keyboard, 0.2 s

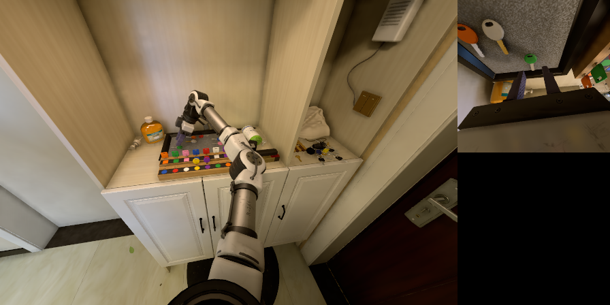R -242 406 614, -52 85 -8, 26 7 -96, 34. Base. Head -12 38. Camera 459, 0 61 79, 100 0 0

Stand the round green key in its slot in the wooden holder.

> a3 f2 w3 k3 e3 j2
